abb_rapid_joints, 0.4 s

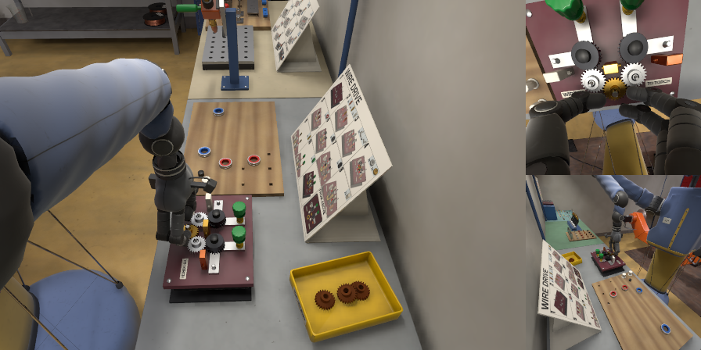R joints 123 42 -126 133 -65 8 -68, 562 -214 82, 0 0 -100, -44 -90 0, 24, tips 0 -22 159, 15 28 160, -15 20 160. Torso joints 608. Base. Camera 590 -725 730, 21 67 -71, 96 -29 1
MoveAbsJ [122.7,41.9,-126.2,133.4,-64.6,8.5,-67.8], vmax, fine, tool0;
g_MoveTo 23.9;
Set_thumb [0.0,-22.3,158.9];
Set_index [15.2,28.4,160.3];
Set_middle [-15.2,19.9,160.1];
Set_torso [608.1];
Set_base [0.0,0.0,0.0];

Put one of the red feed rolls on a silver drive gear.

MoveAbsJ [125.7,37.2,-122.6,128.4,-65.8,16.2,-71.6], vmax, fine, tool0;
g_MoveTo 40.1;
Set_thumb [0.0,-31.9,158.9];
Set_index [15.2,30.9,160.3];
Set_middle [-15.2,30.4,160.0];
